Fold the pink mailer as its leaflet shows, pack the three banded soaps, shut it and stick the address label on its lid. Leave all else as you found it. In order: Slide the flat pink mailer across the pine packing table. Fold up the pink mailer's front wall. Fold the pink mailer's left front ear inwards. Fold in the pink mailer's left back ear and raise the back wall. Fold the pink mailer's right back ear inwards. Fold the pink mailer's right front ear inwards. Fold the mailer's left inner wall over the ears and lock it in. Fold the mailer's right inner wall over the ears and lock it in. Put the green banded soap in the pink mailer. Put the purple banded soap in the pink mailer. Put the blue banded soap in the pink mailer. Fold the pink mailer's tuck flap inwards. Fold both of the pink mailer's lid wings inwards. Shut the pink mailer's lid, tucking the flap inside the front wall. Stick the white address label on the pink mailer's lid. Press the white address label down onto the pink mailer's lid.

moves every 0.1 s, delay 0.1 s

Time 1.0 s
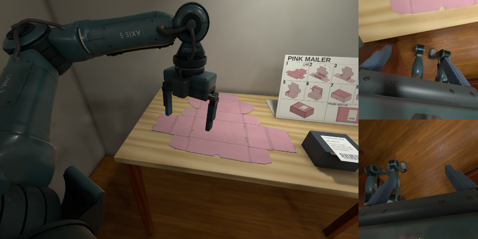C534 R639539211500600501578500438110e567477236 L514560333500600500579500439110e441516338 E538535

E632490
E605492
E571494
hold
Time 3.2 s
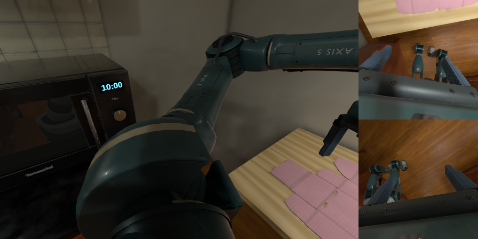C531 R593538123500600500518500402110e556479189 L581559297500600500519500402110e529518350 E580531

R500487500e501481500 L500487500e500482501
hold
R500499500 L500499500
R500500500
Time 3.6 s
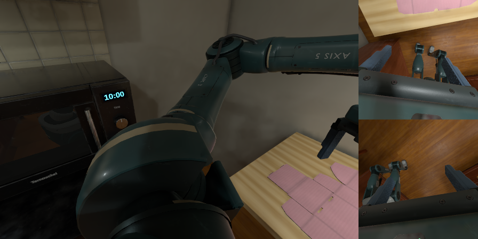C531 R593540123500600500518500402110e556478189 L581561297499600500519500402110e529518350 E580531

hold
hold
E497501
E483502
E458505
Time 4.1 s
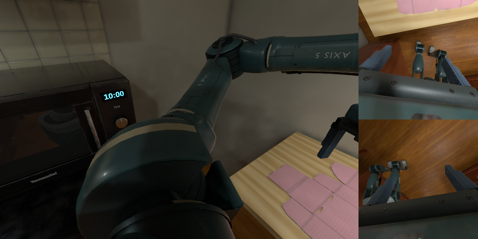C531 R593540123500600500518500402110e556478189 L581561297500600500519500402110e529518350 E580531

E426508
E394512
E368515
E349517
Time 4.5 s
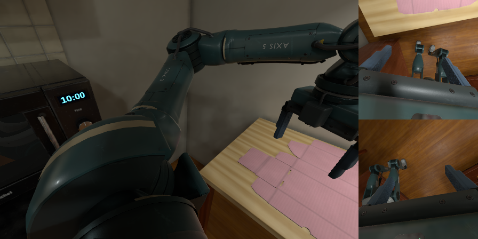C533 R616539149500600500541500409110e563478204 L561560315500600500543500410110e498517353 E565533

E341517
E343517
E355516
E376513
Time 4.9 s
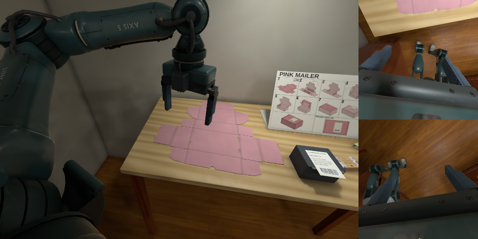C537 R639538235500600501588500452110e565476247 L496558334500600500588500453110e423515327 E528537

E406510
E441506
hold
hold
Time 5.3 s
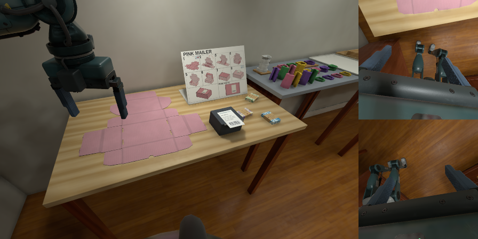C540 R622537296500600500600500496110e550475274 L450557322500600500600500497110e387514283 E502540

hold
hold
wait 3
B502497507
B508491520
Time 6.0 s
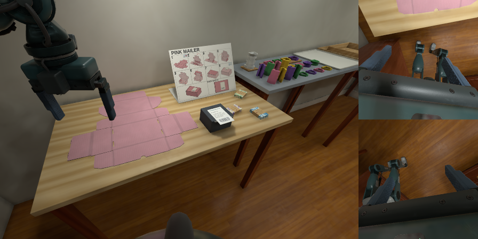C540 R620536301500600500600500500110e548475276 L446557320500600500600500501110e385514278 E500540

B515484537
B521478552
B525474563
B528471570
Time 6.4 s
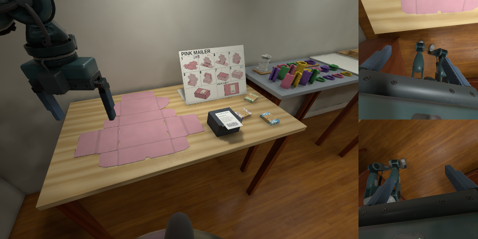C540 R620536301500600501600500500110e548475276 L446557320500600500600500501110e385514279 E500540

B529471572
B528472570
B525475562
B520479551
